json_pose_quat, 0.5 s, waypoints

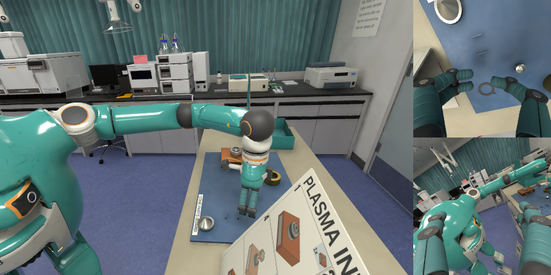R 370 -69 1218, -53 84 -9, 80 46 -39, 126, tips 0 -75 146, 12 74 147, -12 74 147. L 535 395 931, 0 -1 -100, -16 99 -1, 27, tips 0 22 130, 12 -22 131, -12 -22 131. Base. Camera 664 30 1327, -52 73 -44, 83 56 -5
{"right": {"position": [0.370, -0.069, 1.218], "rotation": [0.645, -0.478, -0.561, -0.201], "gripper": 0.126, "thumb": [0.000, -0.075, 0.146], "index": [0.012, 0.074, 0.147], "middle": [-0.012, 0.074, 0.147]}, "left": {"position": [0.535, 0.395, 0.931], "rotation": [0.002, 0.082, -0.997, 0.005], "gripper": 0.027, "thumb": [0.000, 0.022, 0.130], "index": [0.012, -0.022, 0.131], "middle": [-0.012, -0.022, 0.131]}, "base": [0.000, 0.000, 0.000]}

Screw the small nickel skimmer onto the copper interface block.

{"left": {"position": [0.523, 0.448, 0.941], "rotation": [0.002, 0.148, -0.989, 0.005], "thumb": [0.000, 0.023, 0.130]}}
